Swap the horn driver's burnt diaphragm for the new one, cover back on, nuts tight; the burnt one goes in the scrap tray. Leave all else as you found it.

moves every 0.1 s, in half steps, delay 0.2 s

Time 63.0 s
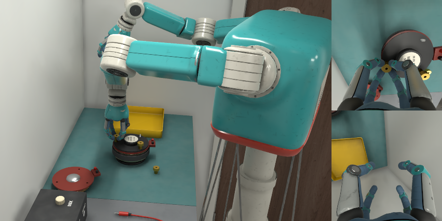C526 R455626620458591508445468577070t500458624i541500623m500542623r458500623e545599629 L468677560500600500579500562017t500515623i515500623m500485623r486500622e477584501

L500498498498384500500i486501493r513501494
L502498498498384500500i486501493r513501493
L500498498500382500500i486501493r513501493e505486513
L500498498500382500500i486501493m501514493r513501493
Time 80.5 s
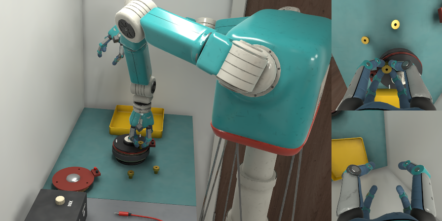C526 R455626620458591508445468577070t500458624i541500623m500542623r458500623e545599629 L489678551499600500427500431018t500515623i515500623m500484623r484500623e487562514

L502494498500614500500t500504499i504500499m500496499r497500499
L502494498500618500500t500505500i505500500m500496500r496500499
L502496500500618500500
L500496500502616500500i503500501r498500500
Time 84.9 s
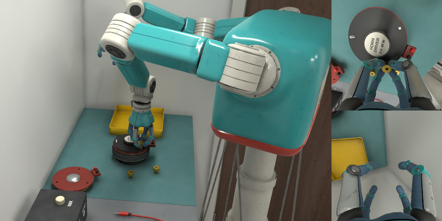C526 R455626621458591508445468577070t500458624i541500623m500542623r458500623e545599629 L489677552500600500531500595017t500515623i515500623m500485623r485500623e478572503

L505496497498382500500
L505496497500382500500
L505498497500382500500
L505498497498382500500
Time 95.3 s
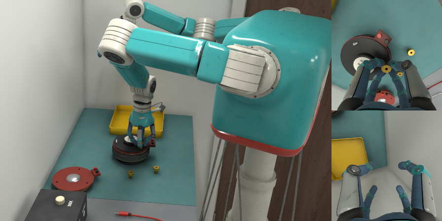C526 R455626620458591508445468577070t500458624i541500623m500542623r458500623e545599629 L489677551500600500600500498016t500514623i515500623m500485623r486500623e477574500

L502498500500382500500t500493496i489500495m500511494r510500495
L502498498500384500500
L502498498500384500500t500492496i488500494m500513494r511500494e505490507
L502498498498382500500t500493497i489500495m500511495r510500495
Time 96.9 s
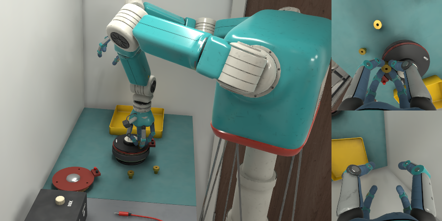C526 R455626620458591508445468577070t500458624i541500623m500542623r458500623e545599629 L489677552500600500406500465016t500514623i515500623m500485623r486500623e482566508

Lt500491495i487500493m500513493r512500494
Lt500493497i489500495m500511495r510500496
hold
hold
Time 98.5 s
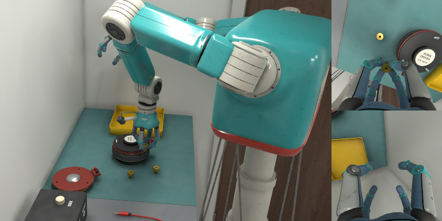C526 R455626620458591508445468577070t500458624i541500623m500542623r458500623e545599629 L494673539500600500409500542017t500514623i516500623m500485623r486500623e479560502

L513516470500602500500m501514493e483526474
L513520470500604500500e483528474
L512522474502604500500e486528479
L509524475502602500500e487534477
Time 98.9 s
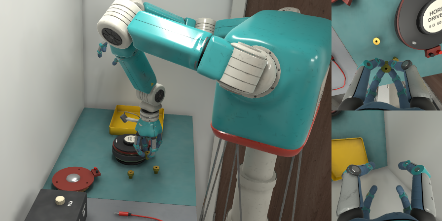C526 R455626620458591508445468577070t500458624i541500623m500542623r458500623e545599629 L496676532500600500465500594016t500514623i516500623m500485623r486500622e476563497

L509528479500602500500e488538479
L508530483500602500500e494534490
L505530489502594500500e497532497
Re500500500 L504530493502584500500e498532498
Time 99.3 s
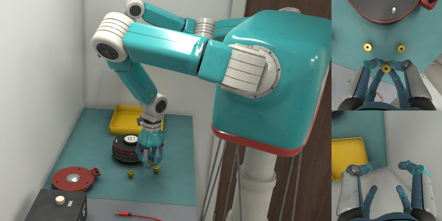C526 R455626620458591508445468577070t500458624i541500623m500542623r458500623e545599629 L498683527500600500542500591016t500514623i516500623m500485623r486500622e474571493

L505532495500562500500e500540498
L502532498500536500500t500492496i488501494m501512494r510501495e500536498
L502524500t500493497i490501495m501510495r508501496
L502512498500504500500t500495498i492500497m501508497r506500498
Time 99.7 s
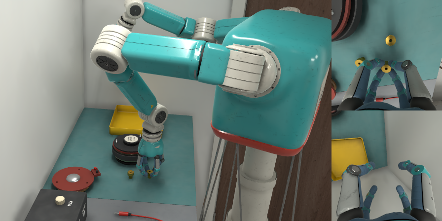C526 R455626620458591508445468577070t500458624i541500623m500542623r458500623e545599629 L499689525500600500585500553016t500514623i516500623m500485623r486500623e473578492

Lt500498499i497500499m500503499r502500499
Lt500501500i501500500m500499500r499500500
Lt500502500i502500500m500498500r498500500
L500500500500498500500t500503500i503500500m500497500r497500500
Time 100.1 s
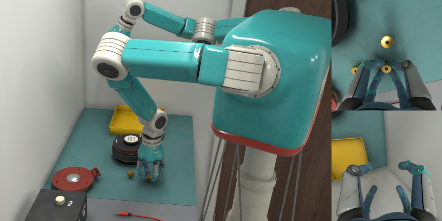C526 R455625620458591508445468577070t500458624i541500623m500542623r458500623e545599629 L499694525500600500590500543018t500515623i516500624m500484624r485500623e473581492

Lt500504500i504500500m500496500r496500500
Lt500507500i507500500m500493500r493500500
Li505500500m500495500
hold
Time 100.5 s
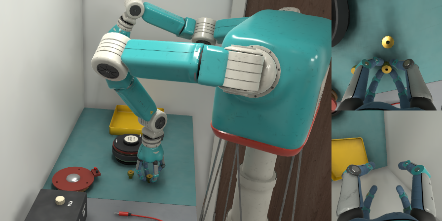C526 R455626620458591508445468577070t500458624i541500623m500542623r458500623e545599629 L499694525500600500590500544025t500519623i519500624m500481624r482500623e473582492

hold
hold
L502496498
L500496498
L500496498
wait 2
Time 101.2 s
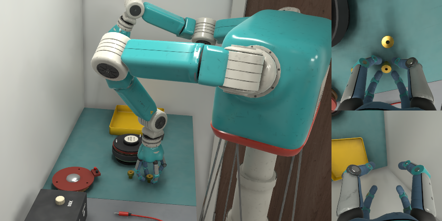C526 R455626620458591508445468577070t500458624i541500623m500542623r458500623e545599629 L499694525500600500590500544034t500524623i523500624m500476624r476500623e473581492

R511500478501494496500 L502480498t500503500i504500500m500496500r497500500
R522502454504488491500 L498460498500498502500t500512500i512500500m500488500r488500500
R532510431505484487500 L479446495500490502500t500520500i520500500m500480500r480500500
R537520418506480483500 L457440492500482500500t500525500i526500500m500474500r474500500
R538528410504478480500 L427448488500472500500t500519499i521500499m500479499r479500500
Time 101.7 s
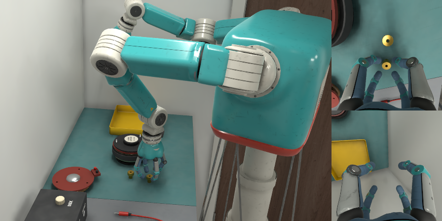C526 R457626616461592508441469574070t500458624i541500623m500542623r458500623e545600628 L498690525500600500590500544040t500527623i527500624m500473624r474500623e473578491

R539536406504476480500 L403460485500464500500e486476433
R540542411504474482500 L389472482500460500500e487496430
R540548411502474482500 L386482479500460500500t500502500e492502445
R539552414500476482500 L388488479500462500500
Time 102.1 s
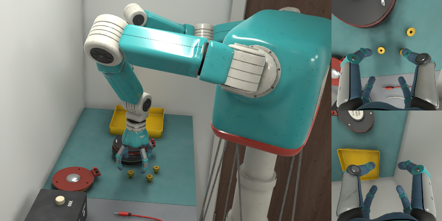C526 R466633596473596506426475562070t500458624i541500623m500542623r458500623e543603622 L483679523500600500579500562089t500551623i551500623m500449624r449500624e470568481

R537556418500476482500 L387490481500462500500
R536564422500474482500 L389494482500470500500
R533570425500474482500 L398498482500480500500
R528572437498476483500 L421506487500490502500
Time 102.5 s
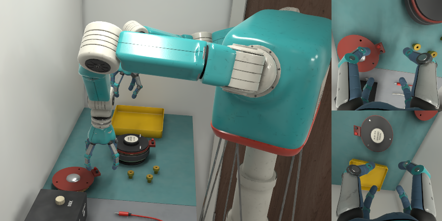C526 R474645577486599503412486546070t500458624i541500623m500542623r458500623e541609613 L458676519500600500557500582093t500553623i553500623m500447623r447500623e469570470

R523574450497480485500 L446514492500496502500
R515568469498488491500 L474516496
R508556483 L492514498
R506538493500498500500
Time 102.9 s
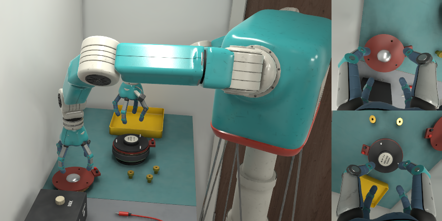C526 R480662563499600500404499529070t500458624i542500623m500542623r458500623e541614602 L439678516501600500548500588093t500553623i553500623m500447623r447500623e468578469

R502518498
R502506500
L502498498t500503500i503500500m500497500r497500500
hold
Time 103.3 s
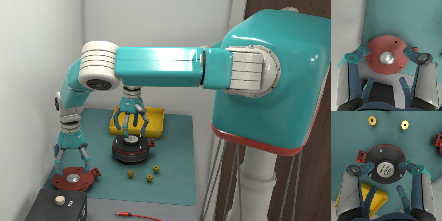C526 R481671561500600500404500527070t500458624i542500623m500542623r458500623e543617599 L438680516500600500548500588093t500553623i553500623m500447623r447500623e468580470

Lt500502500
Lm500499500
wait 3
R502508498 Lt500508500i508500500m500492500r492500500
R504518499 Lt500516500i516500500m500484500r484500500
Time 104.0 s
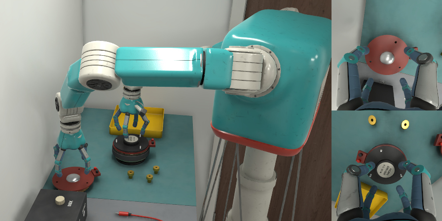C526 R481671561500600500404500527070t500458624i541500623m500542623r458500623e543618599 L438680516500600500548500588098t500556623i556500623m500444623r444500623e468580470

R506526499 Lt500514501i516500500m500484500r484500500
R504530499
R502526498 Lt500504500
R502520498
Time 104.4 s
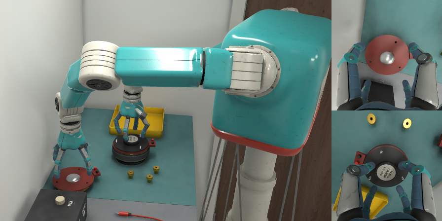C526 R482675561500600500404500527070t500458624i541500623m500542623r458500623e544619599 L438680516500600500548500588125t500569623i569500623m500431623r431500624e468580470

R502512500
R502506500
hold
Rt500505500i496500500m500496500r504500500
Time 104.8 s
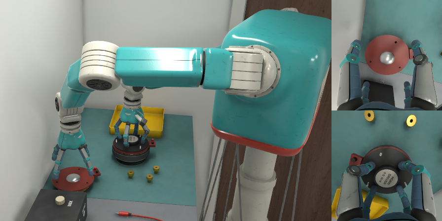C526 R482681561500600500404500527070t500458624i541500623m500542623r458500623e544621597 L438680516500600500548500588126t500573623i573500623m500427623r427500623e468580470

Ri495500500m500495500r505500500
Rt500506500i495500500m500495500r505500500
Rt500506500i495500500m500495500r505500500
Rt500506500i495500500m500495500r505500500
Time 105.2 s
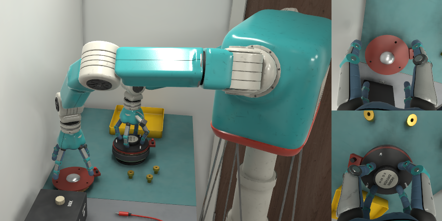C526 R482681561500600500404500527064t500461624i539500623m500539623r461500623e544621597 L438680516500600500548500588126t500573623i573500623m500427623r427500623e468580470

Rt500506500i495500500m500495500r505500500
Ri495500500m500495500r505500500
Rt500502499i499500500m500499500r501500500
Rt500507498i493500498m500492498r507500498
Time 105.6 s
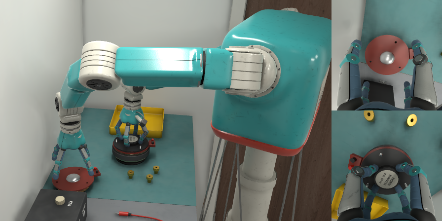C526 R482681561500600500404500527054t500467624i534500623m500535623r466500623e544621597 L438680516500600500548500588126t500573623i573500623m500427623r427500623e468580470

Rt500511496i486500496m500486496r514500496
Rt500514495i482500494m500481494r518500494
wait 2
R500494498
R500490498
R500486498
R500482498
R500480498
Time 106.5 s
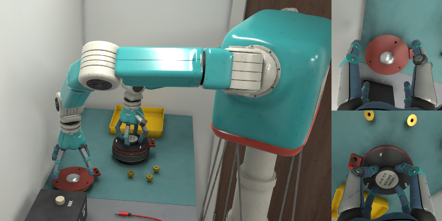C526 R482681561500600500404500527051t500469623i532500623m500533623r467500623e544621597 L438680516500600500548500588126t500573623i573500623m500427623r427500623e468580470

R500480498
R502478498
R502476500
R502472500e494488511
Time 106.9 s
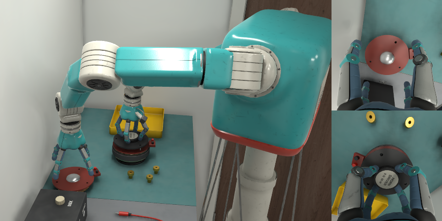C526 R482677561500600500404500527051t500469623i532500623m500533623r468500623e544620598 L438680516500600500548500588126t500573623i573500623m500427623r427500623e468580470

R504464501
R512446503
R525432509
R551434521
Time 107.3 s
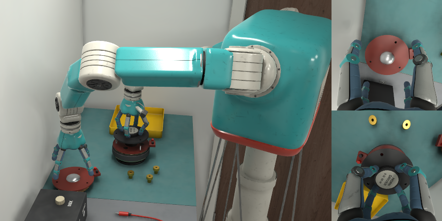C526 R482671561500600500404500527051t500469623i532500623m500533623r468500623e543618600 L438680516500600500548500588126t500573623i573500623m500427623r427500623e468580470

R577446533e524502579
R589476540e530492597
R595508543e538488598
R588542538e543494583
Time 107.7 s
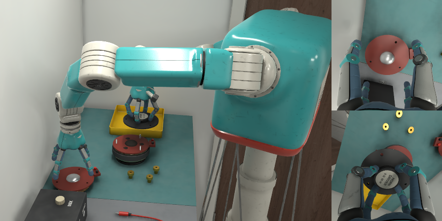C526 R492658565499600500404499527051t500469623i532500623m500533623r468500623e546618612 L438680516500600500548500588126t500573623i573500623m500427623r427500623e468580470

R577568533e550514560
R558586525e550534534
R543594518
R528592510502500500500
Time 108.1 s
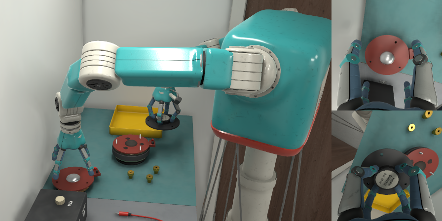C526 R511667574500600500404500527051t500469623i532500623m500533623r468500623e556618630 L438680516500600500548500588126t500573623i573500623m500427623r427500623e468580470

R517588508
R508570502e524536483
R502550500
R502528500
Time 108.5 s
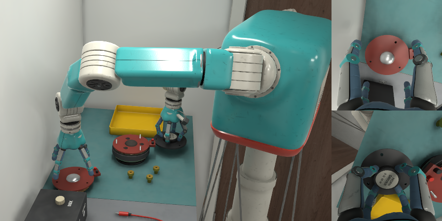C526 R518688576500600500404500527051t500469623i532500623m500533623r468500623e565627631 L438680516500600500548500588126t500573623i573500623m500427623r427500623e468580470

R502512498t500510497i487500496m500486496r513500496
R500502498t500503499i496500499m500495499r504500499
Rt500499500i501500500m500501500r499500500
R502498500t500498500i502500500m500502500r498500500
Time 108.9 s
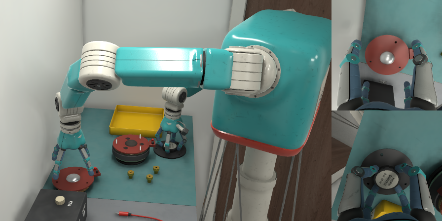C526 R518696576500600500404500527051t500469623i532500623m500533623r467500623e567630629 L438680516500600500548500588126t500573623i573500623m500427623r427500623e468580470

Rt500497500i503500500m500503500r497500500
Rt500496500i504500500m500504500r496500500
Rt500490500i510500500m500511500r490500500
Ri510500500m500512500r492500500
Ri510500500m500511500
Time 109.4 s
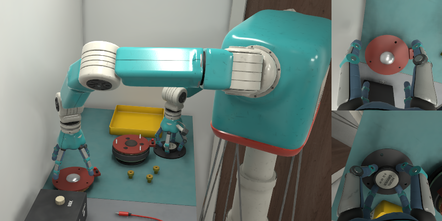C526 R518696576500600500404500527058t500465623i535500623m500536623r464500623e567631629 L438680516500600500548500588126t500573623i573500623m500427623r427500623e468580470

Ri507500500m500508499
R500494500t500496500i508500500r496500500
R500480500t500488500i517500499m500509500r488500500
R500460498t500480500i520500499m500516500r480500500
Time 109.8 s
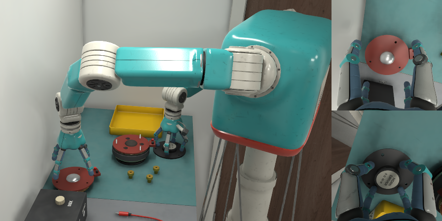C526 R518696576500600500404500527078t500456623i545500623m500548623r457500623e567631629 L438680516500600500548500588126t500573623i573500623m500427623r427500623e468580470

R499436496t500475500i522500500m500522501r474500500
R495416495500504500500m500517500
R482400490500508500500
R465394482500512500500t500497499
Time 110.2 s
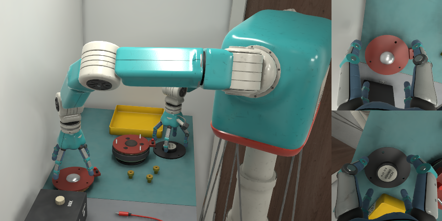C526 R518688576500600500404500527112t500438624i565500623m500563624r439500624e566628631 L438680516500600500548500588126t500573623i573500623m500427623r427500623e468580470

R445402471500512500500t500499500
R428418464500512498500
R413446458500514498500
R404476454500514500500
